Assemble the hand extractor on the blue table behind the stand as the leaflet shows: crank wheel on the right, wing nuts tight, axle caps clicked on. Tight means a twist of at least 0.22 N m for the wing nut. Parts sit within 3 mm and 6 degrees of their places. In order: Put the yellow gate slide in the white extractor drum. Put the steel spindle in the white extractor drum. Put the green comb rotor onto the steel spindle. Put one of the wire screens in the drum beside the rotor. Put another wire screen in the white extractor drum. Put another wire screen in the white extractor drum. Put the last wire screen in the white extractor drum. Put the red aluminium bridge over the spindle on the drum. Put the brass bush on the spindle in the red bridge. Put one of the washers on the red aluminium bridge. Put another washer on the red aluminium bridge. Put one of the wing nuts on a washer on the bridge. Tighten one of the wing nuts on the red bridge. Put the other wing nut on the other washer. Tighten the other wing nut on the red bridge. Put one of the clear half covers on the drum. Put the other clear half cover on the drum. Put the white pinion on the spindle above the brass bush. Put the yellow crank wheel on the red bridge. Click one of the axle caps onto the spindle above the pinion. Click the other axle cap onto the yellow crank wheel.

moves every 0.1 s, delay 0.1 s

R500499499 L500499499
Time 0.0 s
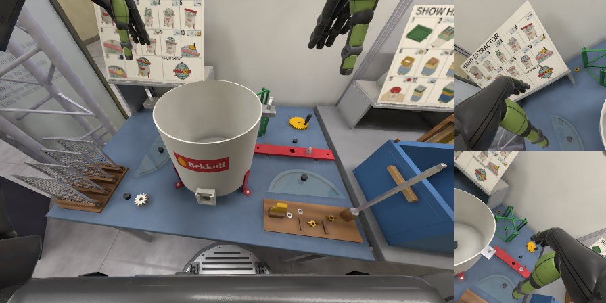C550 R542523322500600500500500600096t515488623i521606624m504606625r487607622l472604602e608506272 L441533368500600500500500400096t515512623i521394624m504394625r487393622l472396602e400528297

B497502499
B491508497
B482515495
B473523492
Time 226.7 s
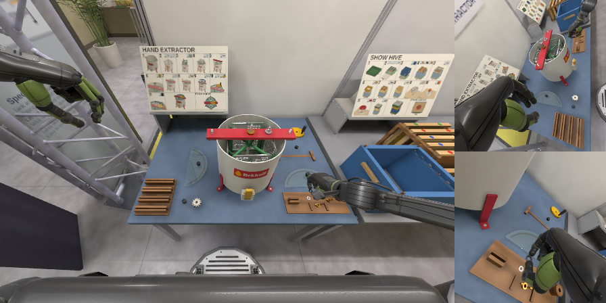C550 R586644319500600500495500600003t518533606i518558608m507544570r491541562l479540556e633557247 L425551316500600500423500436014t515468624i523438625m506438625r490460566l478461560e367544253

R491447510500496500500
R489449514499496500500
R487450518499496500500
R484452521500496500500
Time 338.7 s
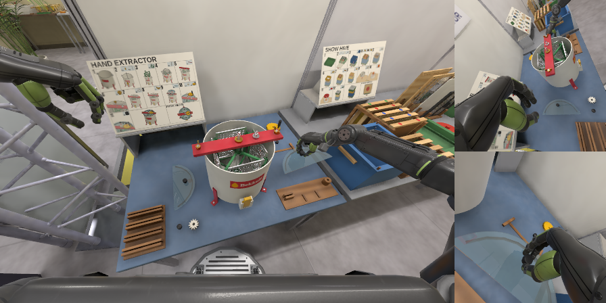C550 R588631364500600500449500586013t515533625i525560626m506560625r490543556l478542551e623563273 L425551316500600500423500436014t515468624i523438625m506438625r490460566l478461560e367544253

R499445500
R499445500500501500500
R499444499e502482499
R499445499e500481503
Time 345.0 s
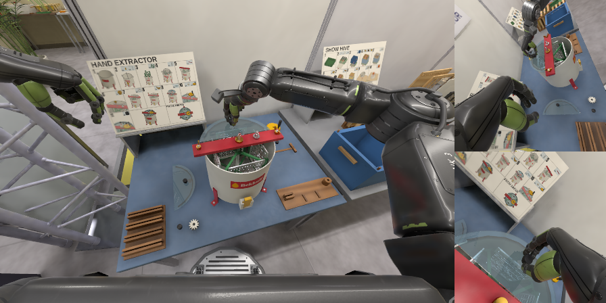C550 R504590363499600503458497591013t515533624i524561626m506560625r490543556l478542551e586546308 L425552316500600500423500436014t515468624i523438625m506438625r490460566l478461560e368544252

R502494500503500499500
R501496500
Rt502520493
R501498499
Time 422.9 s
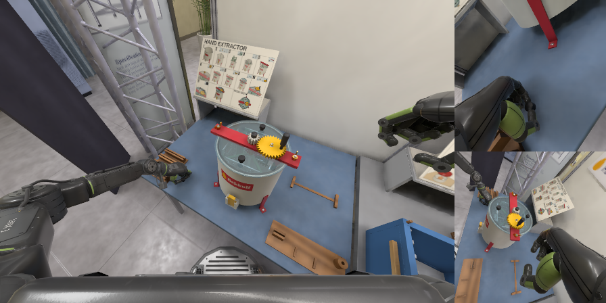C550 R575552291499600500450500587014t517526606i517568608m506543574r490540566l478539559e633550233 L443676348500600500419500441006t518469606i518439608m506456571r490460563l479461557e390587282

Lm500500497r500500497l500500498
Lm500500497r500500497l500500498
L500493500
L500482500t499497499m500500497r500499497l500499498
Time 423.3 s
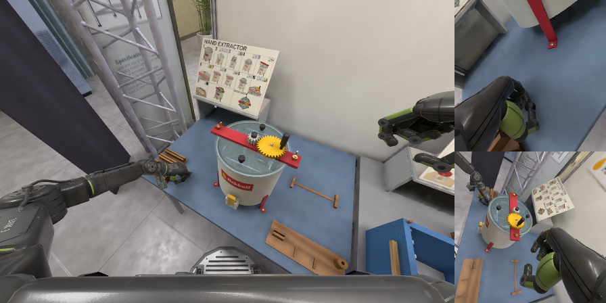C550 R575552291499600500450500587014t517526606i517568608m506543574r490540566l478539559e633550233 L443675348500600500419500441006t519468606i518439608m506456567r490460559l479460554e389587282

L499468499
L499457498500499500500m500500497l500499498
L500450498
L500448499500499500500m500499498r500499499l500499499e486472496
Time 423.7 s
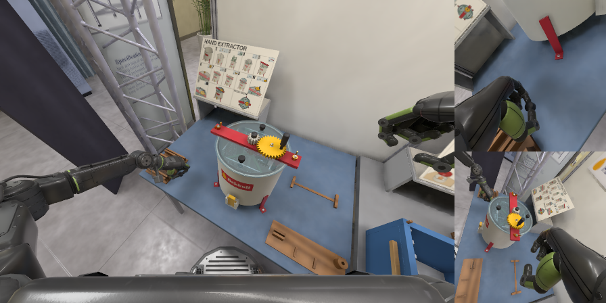C550 R575552291499600499450500587014t517526606i517568608m506543574r490540566l478539559e633550233 L443661348500600500420500440006t518469606i518439608m506456564r490459557l478459552e385580280

L501447499500498500500
L503448499
L506449498499499500500r499499499
L510449498499499500500
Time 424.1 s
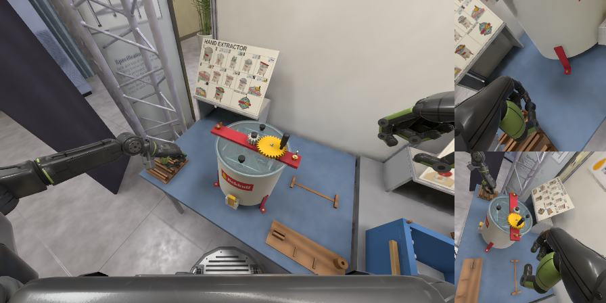C550 R575552291499600500450500587014t517526606i517568608m506543574r490540566l478539559e633550233 L444638348500600501421501438006t518469606i518439608m506455562r490458556l478458551e379569278

L515450497500499500500
L520452496500499500500
L525455496500498500500e505482512
L531459495e509485516
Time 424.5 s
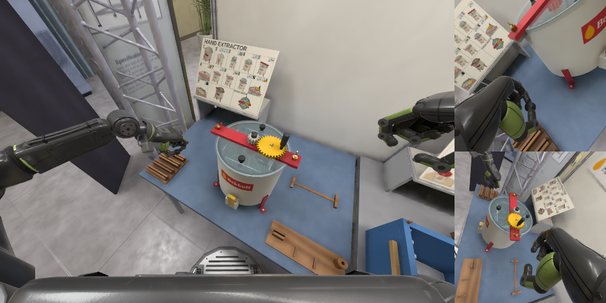C550 R575552291499600500450500587014t517526606i517568608m506543574r490540566l478539559e633550233 L452616347500600501423501437006t518469606i518439608m506455562r490457556l478458551e379562279

L535463494499499500500e514489520
L538466494499499500500e517486523
L541470494500499500500
L544474493500498500500
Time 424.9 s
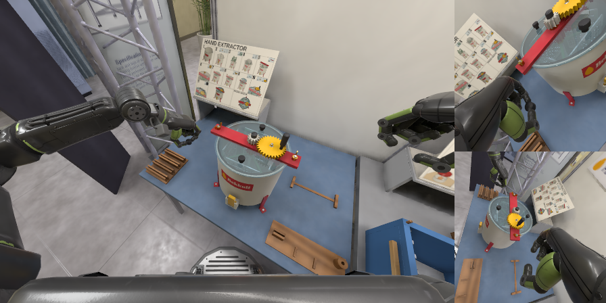C550 R575552291499600499450500587014t517526606i517568608m506543574r490540566l478539559e633550233 L470599345500600500424500435006t518469606i518439608m506455562r490457556l478458551e386554290

L546477493
L547479492501499500500
L547480492501499500500
L546480493500499500500
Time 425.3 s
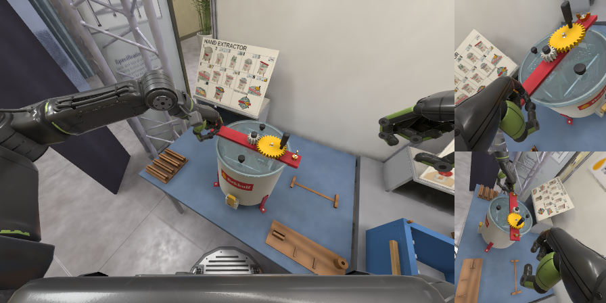C550 R575551291499600500450500587014t517526606i517568608m506543574r490540566l478539559e633550233 L488590342500600500425500433006t518469606i518439608m506455562r490457556l478458551e396551299

L546480493500498500500e540484522
L546481492e542482519
L547481492501499500500
L547483492500498500500
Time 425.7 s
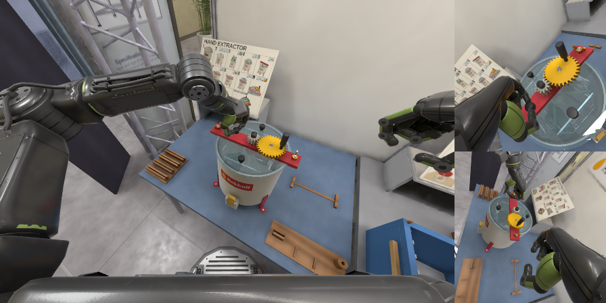C550 R575552291499600500450500587014t517526606i517568608m506543574r490540566l478539559e633550233 L509582339500600500427500432006t518469606i518439608m506455562r490457556l478458551e414544309

L547489492
L547498493501499499500
L536510494501499499500
L518521496e518508503
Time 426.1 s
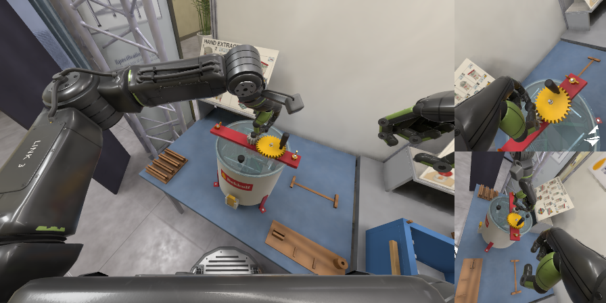C550 R574552291499600500450500587014t517526606i517568608m506543574r490540566l478539559e633550233 L532581336500600500428500430006t518469606i518439608m506455562r490457556l478458551e437541314

L504521499e504507501
L498510499e502505501
L498501499
hold
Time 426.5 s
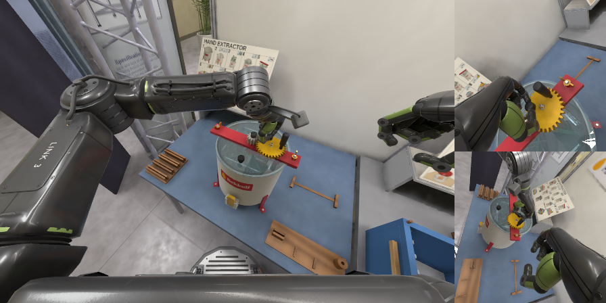C550 R574552291499600500450500587014t517526606i517568608m506543574r490540566l478539559e633550233 L533587336500600500428500430006t518469606i518439608m506455562r490457556l478458551e438544315

hold
L500499498
L500500498
L500501497501500500500
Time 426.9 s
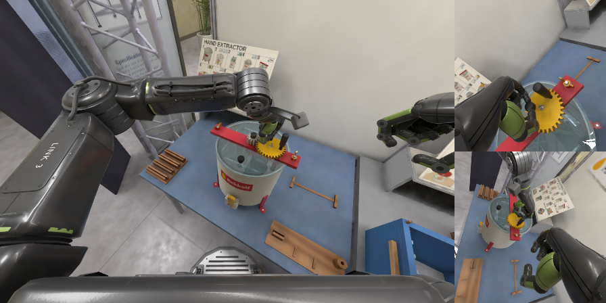C550 R574552291499600499450500587014t517526606i517568608m506543574r490540566l478539559e633550233 L533587335500600500428500430006t518469606i518439608m506455562r490457556l478458551e438544315

L501502496
L502502495501500499500
L502502496
L502502496502500499500
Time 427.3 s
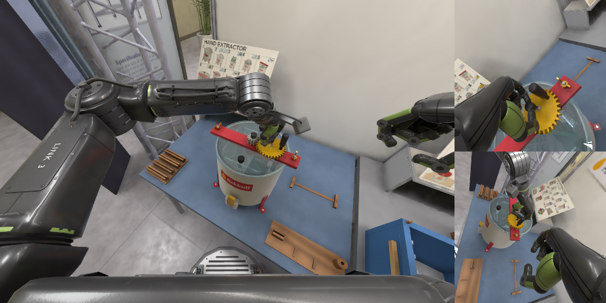C550 R574552291499600500450500587014t517526606i517568608m506543574r490540566l478539559e633550233 L535589334501600501428502430006t518469606i518439608m506455562r490457556l478458551e439544315

L501502496
L500502497i501507496r500499500
L500501498
L500501499
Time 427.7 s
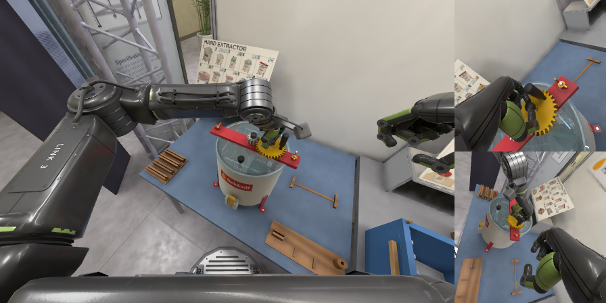C550 R574552291499600500450500587014t517526606i517568608m506543574r490540566l478539559e633550233 L535590333501600503428503430006t518469606i518439608m506455562r490457556l478458551e439545315

L499501499
L498501499
L498501499
L499502499
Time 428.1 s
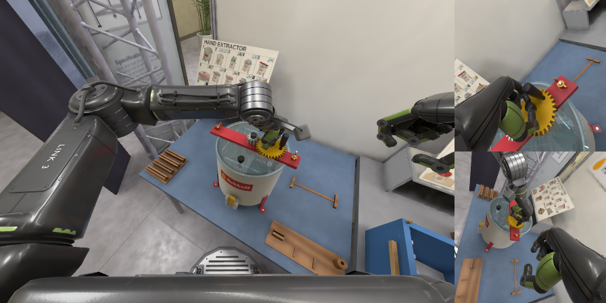C550 R574552291499600500450500587014t517526606i517568608m506543574r490540566l478539559e633550233 L535591333501600503428503430006t518469606i518439608m506455562r490457556l478458551e440546315

hold
L499499499
hold
hold
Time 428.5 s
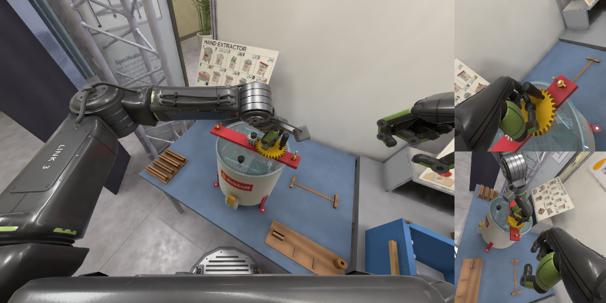C550 R574552291499600500450500587014t517526606i517568608m506543574r490540566l478539559e633550233 L535591333501600503428503430007t518469607i518439608m506455562r490457556l478458551e440546315

L499498499
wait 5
L499500499
hold
L499500499
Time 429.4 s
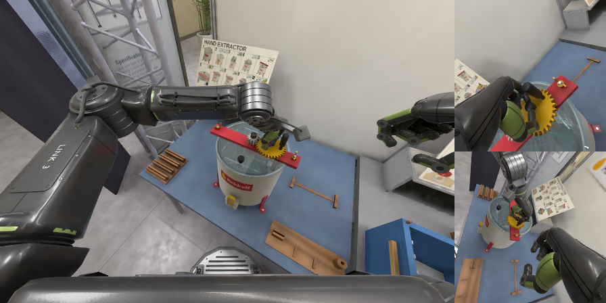C550 R574552291499600500450500587014t517526606i517568608m506543574r490540566l478539559e633550233 L536591333501600503428503430007t518469607i518439608m506455562r490457556l478458551e440546315

hold
L499500498
hold
L499500499
L500500499
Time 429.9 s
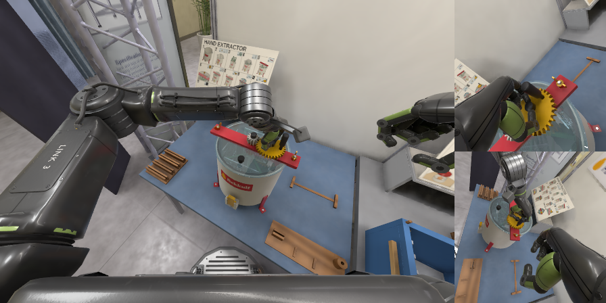C550 R574552291499600500450500587014t517526606i517568608m506543574r490540566l478539559e633550233 L535592333501600503428503430007t518469607i518439608m506455562r490457556l478458551e440546315

L500499500
L499499500
hold
L498499500
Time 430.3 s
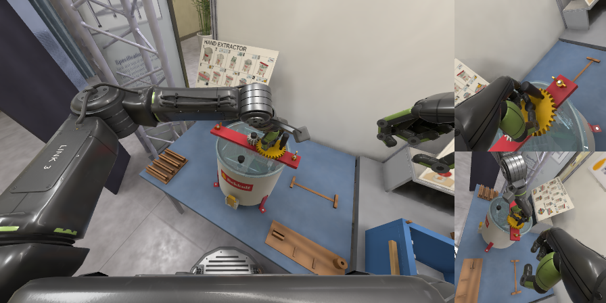C550 R574552291499600500450500587014t517526606i517568608m506543574r490540566l478539559e633550233 L536592333501600503428503430007t518469607i518439608m506455562r490457556l478458551e440547315

L498500499
L498500498
hold
L500499498
hold
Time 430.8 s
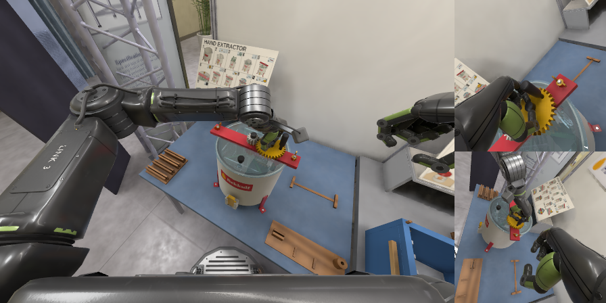C550 R574552291499600499450500587014t517526606i517568608m506543574r490540566l478539559e633550233 L535592333501600503428503430007t518469607i518439608m506455562r490457556l478458551e439547315

L500500499
hold
hold
L499499499
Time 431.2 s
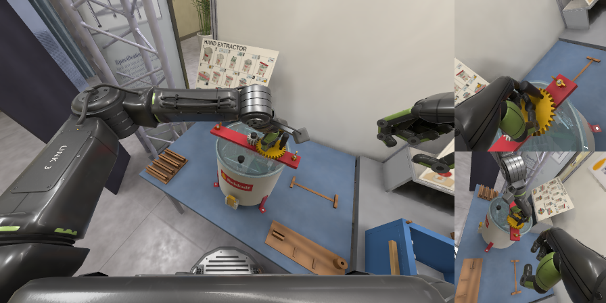C550 R574552291499600500450500587014t517526606i517568608m506543574r490540566l478539559e633550233 L536593333501600503428503430007t518469607i518439608m506455562r490457556l478458551e440547315

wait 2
Lt499492496i502511495m500500502r500501501l501501501
L499498499t500485492i503517491
Lt501480489i504520487m500500501
Lr500499500
Lt503479487i503522485m500500499r500499499l500499499
